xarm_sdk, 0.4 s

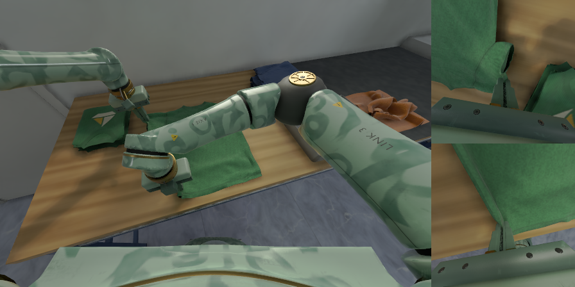R 304 114 31, 1 -6 -100, 27 -96 6, 3. L 564 276 61, 5 -10 -99, -28 95 -11, 3. Base. Head 0 55. Camera 159 0 470, 57 0 -82, 0 -100 0
right.set_servo_cartesian([304.5, 113.5, 31.4, 176.6, 0.1, 16.0])
right.set_gripper_position(21)
left.set_servo_cartesian([564.4, 275.9, 61.1, -173.8, 1.1, -163.6])
left.set_gripper_position(24)
base.move(0.0, 0.0, 0.0)
head.move(0.0, 55.0)

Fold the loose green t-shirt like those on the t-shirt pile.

right.set_servo_cartesian([307.6, 100.6, 49.4, 179.6, 0.1, 16.0])
right.set_gripper_position(20)
left.set_servo_cartesian([574.6, 242.3, 109.1, -174.7, 2.7, -163.7])
left.set_gripper_position(16)
base.move(0.0, 0.1, 0.0)
